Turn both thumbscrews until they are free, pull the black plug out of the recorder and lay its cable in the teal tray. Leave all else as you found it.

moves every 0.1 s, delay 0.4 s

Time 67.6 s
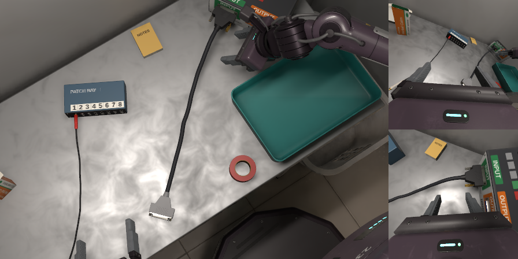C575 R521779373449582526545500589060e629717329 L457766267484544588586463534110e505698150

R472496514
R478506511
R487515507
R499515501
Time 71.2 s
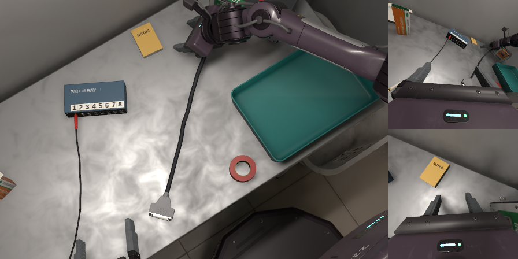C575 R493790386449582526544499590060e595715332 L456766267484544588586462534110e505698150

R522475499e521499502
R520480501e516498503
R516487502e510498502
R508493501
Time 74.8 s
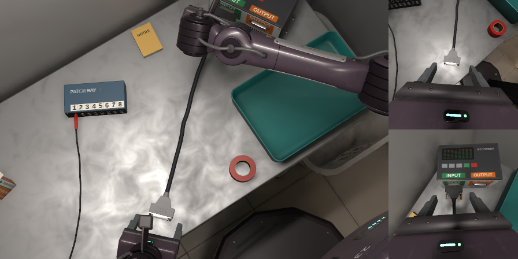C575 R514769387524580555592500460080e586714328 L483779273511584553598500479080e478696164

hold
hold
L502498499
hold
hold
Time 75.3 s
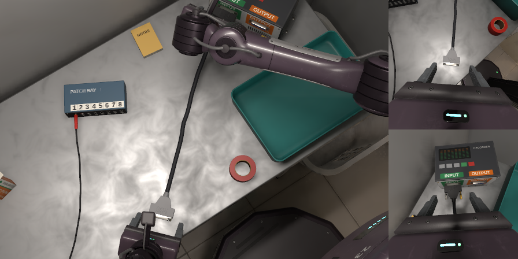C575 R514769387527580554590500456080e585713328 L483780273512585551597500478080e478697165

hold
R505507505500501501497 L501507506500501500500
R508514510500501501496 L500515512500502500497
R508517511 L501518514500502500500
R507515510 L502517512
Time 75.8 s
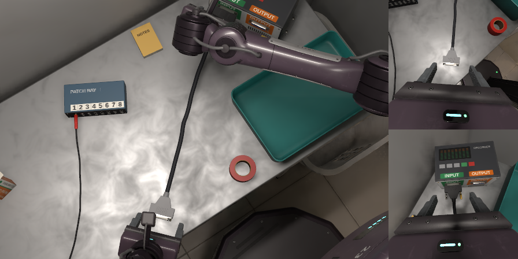C575 R514769387527580554590500456080e585713328 L483780273512585551597500478080e478697165

R506512508 L503513508
R506510506 L503510506500500500497
R505509505 L503510505
R505508505 L503509505
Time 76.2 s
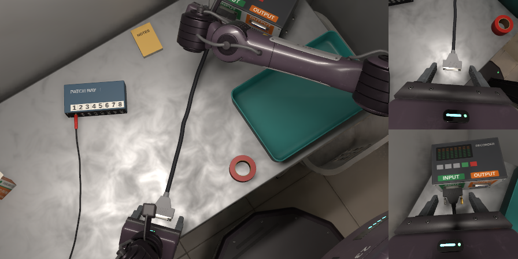C575 R516775391527580553589500455076e584713328 L483787278513585551597500475077e479704169

R503504503500500500497 L502505503
L501501501
hold
R502499499500500500460 L502499499500500501460
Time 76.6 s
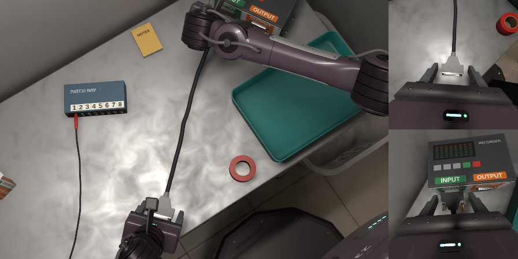C575 R518780394527580553589500455076e583713328 L484792281514585551597499475074e481709173

R502499500500500500460 L502499499500500501460
R502500500500500500460 L501499500500500500460
R503500499500500500490
R503500499500500500490 L502499500500500500460
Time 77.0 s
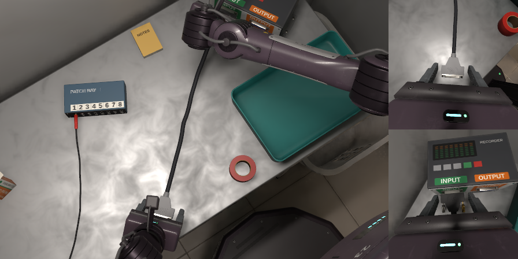C575 R518781394527580553589500455067e583713328 L484793282513585551597500475074e482710174

R503500499500500500490 L502499500500500500490
L502499500500500500490
L501499500500500500490
hold
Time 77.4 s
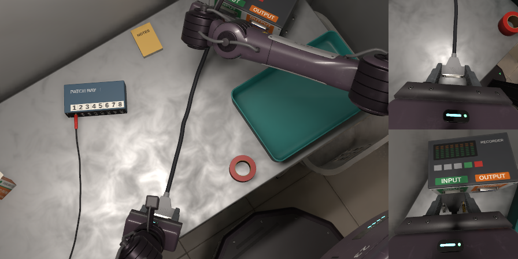C575 R518781395527580553589500455054e583712328 L484793282513585551597500475054e482710174

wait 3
R501500497
R500500494
R497500490
R494499486
R492499483
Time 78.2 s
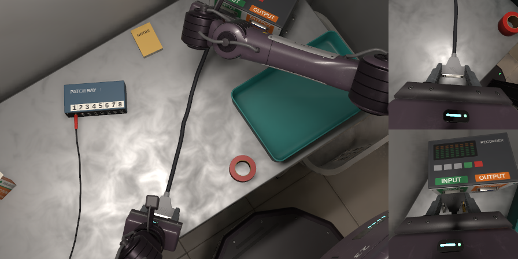C575 R518781395527580554589500455054e583712328 L484793282513585551597500475054e482710174

R491499480
R490499480
R495499490
hold
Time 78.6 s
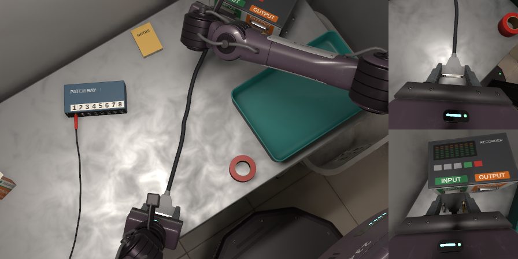C575 R518781394528579555589500454054e582712328 L484793283513585550597500475054e482710174

hold
hold
hold
R501498498
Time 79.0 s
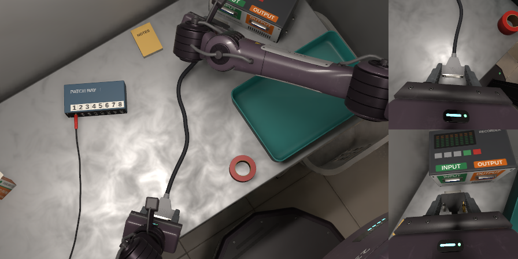C575 R514781388527580554589500455054e581713326 L484793281513585551597500475054e482710174

hold
R501498498
R501498498
hold
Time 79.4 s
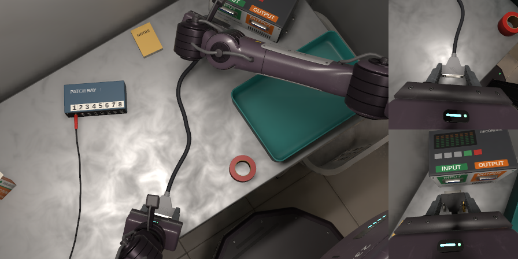C575 R514781389527580553589500455054e581713326 L484793282513585551597500475054e482710174

R502499499
hold
hold
R502490497500496500500 L503489500500498500500
R504480495500493500500 L505476502500496500500e500497496
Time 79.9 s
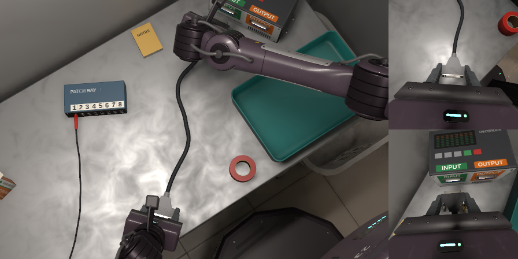C575 R514781388527580553589500455054e581713326 L484793282513585551597500475054e482710174

R510472493500489501500 L509465505500493501500
R517468492499486501500 L515458509500490501500
R526468492500485500500 L521457514500489500500
R533472492500484499500 L527461518500490500500
R539478492500485500500 L532467521500490500500
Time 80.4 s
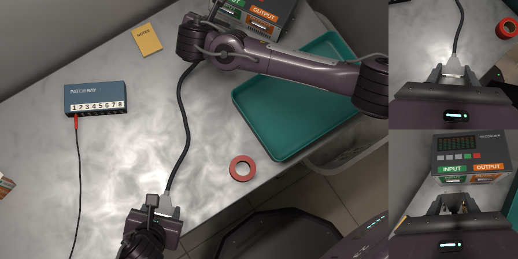C575 R514777387524580555592500460054e586714327 L484788282512585551598499478054e481709173

R542483493500486500500 L535472523500490500500e517532531
R544487493500486500500 L538477525500490500500e523535538
R545490493500486500500 L540481526501490500500e527533542
R545493493500486499500 L541485526501491500500e528528542
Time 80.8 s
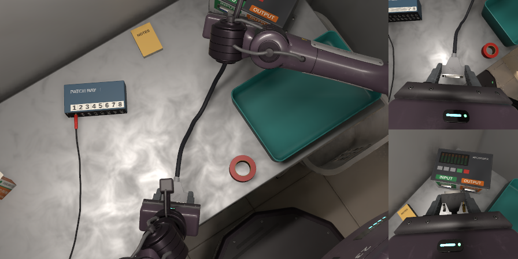C575 R525763383510580559598500483054e607719328 L493770288504585552600500493054e482711175

R545496494500487499500 L542488526500491500500e521519541
R545498494500487500500e531507448 L541491526500490500500e507509544
R544500494500486500500e520511439 L541495526500490500500
R542502494500485500500e509509443 L540498525501489500500
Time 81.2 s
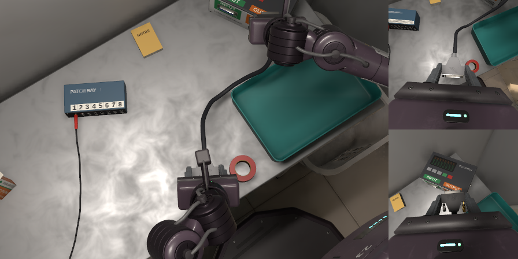C575 R543757380496580560600501505054e631723320 L509760300495585552600500509054e491725191

R538504495500484500500e500506454 L540500525501488499500
R531508495500484499500e498504468 L538504524501487499500
R522509495500485499500e500501483 L535507521500486500500
R513507496499489500500 L523507514500488500500
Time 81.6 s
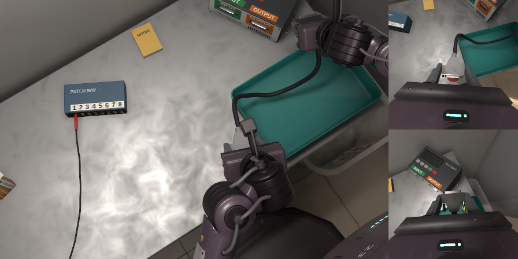C575 R564756378484580557596501527054e646726297 L527756312487585550597500524054e496731211

R506505497499492500500 L511506506501491499500
R501502497 L503504501501495499500
R499499497500499500500
hold
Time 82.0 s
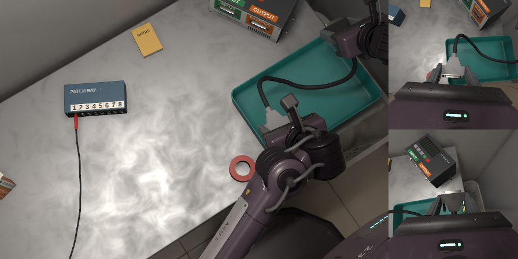C575 R577759377471580552587500549054e647727282 L544758324477585547590501544054e499729234

hold
hold
hold
R500499499 L500499498
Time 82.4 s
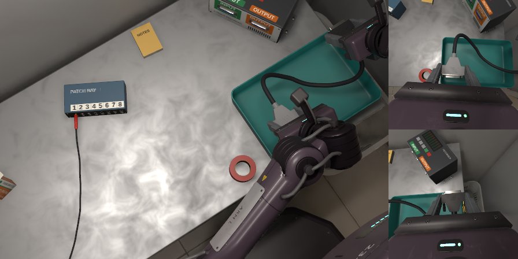C575 R579761376467581549583500556054e648727282 L547760326473585545586500552054e501727239

R499500499
L499499498
L499499498
hold
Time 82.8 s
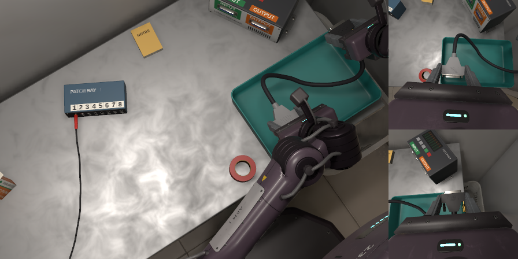C575 R579761377467580549583500556054e648727282 L547760326473585545586500551054e501727239

hold
R497507497 L501508500
R494517496 L503519502
R491527495501499500500 L505528505
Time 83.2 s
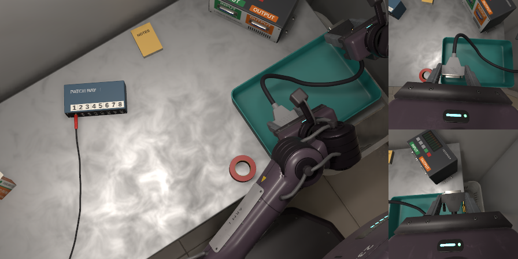C575 R579761377467580549583500555054e648727282 L547760326473585545586500551054e501727238

R490533494e505497495 L507534505501500501500
R493534495e501499496 L505535503
R496532496e500500499 L503532501
R497526496 L501527500
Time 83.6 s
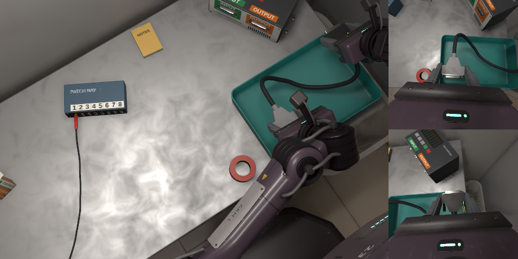C575 R577767376467581549583500556054e649726281 L548766327473585545586500552054e500726240

R498521497 L501522499
R499516498 L501517499
R500514498 L501514498
R499512498 L500512499
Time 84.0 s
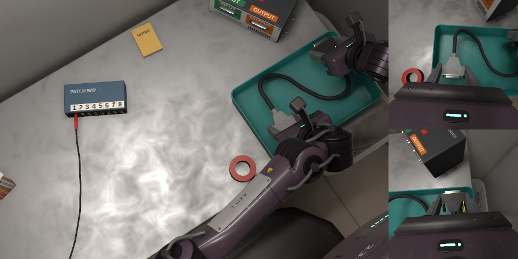C575 R574782375466580549583500556054e650725280 L550781329472585545586501552054e497722247

R499510499501501500512 L500510500500500500512
R499506499 L500506499
R499502498500500500500 L500502499
hold
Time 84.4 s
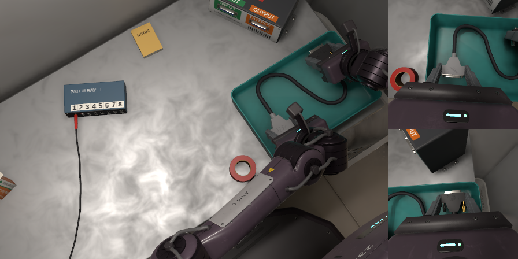C575 R574790374466580549583500556054e650725281 L550789329472585545586500552054e498721249

hold
hold
R500499499
hold
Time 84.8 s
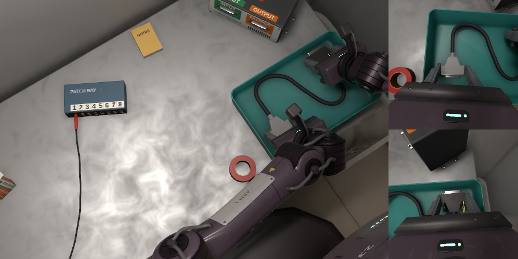C575 R574792374467580550583500556056e650726281 L550792329472585545585501552066e498720250

hold
hold
R502488496e500500496 L501488496
R504476493500500500503e504497492 L503475493500500499503
R505464489499500500500e506495491 L504463490
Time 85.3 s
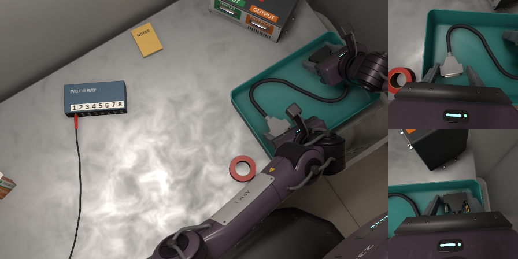C575 R574792374467580550583500556066e650726281 L550792329472585545586501552066e498720250

R507455487498500499510e504497491 L506455488500500500510
R509452484497500498500e497502492 L507451486
R509454483496500497514e487508497 L507452486500500501504
R508463486496500497500e481511504 L506461488
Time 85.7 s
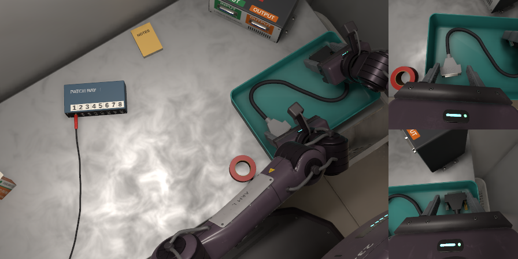C575 R575787373467580549583500556066e651725279 L551786328473585545586500552066e497721248

R506474490497500498500e480511509 L504472492
R504486495498500499500e487507509 L502485496
R501495498499500499500e494503506
hold
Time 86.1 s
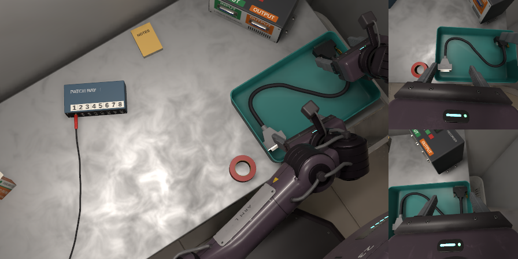C575 R579767367469583546583500556080e651725275 L554766322473585545586500551080e501726241

L500500498
hold
hold
hold
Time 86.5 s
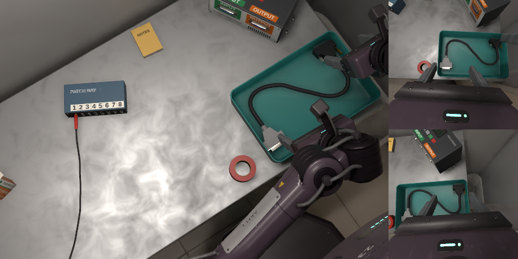C575 R581760365471585544583500556080e646728277 L555758321473585545586500551080e504728240

R499500498
hold
hold
hold
hold
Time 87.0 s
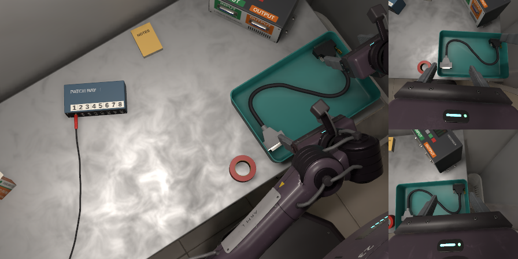C575 R581760365471585544583500556080e645728277 L555758320472585545586500551080e504728240

hold
R500499499
hold
hold
